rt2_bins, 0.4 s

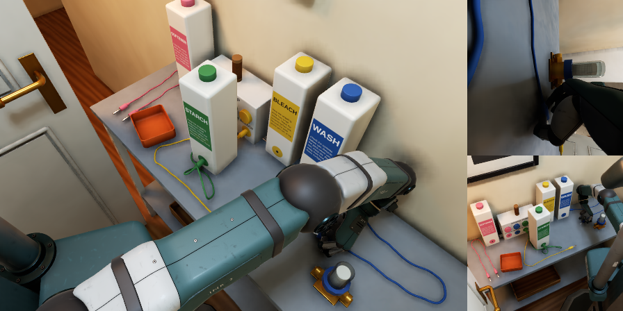R 518 141 1, -50 36 -79, -58 -81 0, 5, tips 17 31 107, 18 59 108, 6 43 74. Base. Camera 234 -94 760, 16 58 -80, 96 -27 -1

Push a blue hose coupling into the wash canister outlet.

0 129 128 128 117 113 116 255 129 136 124 130 121 125 128 128 125 128 128 128
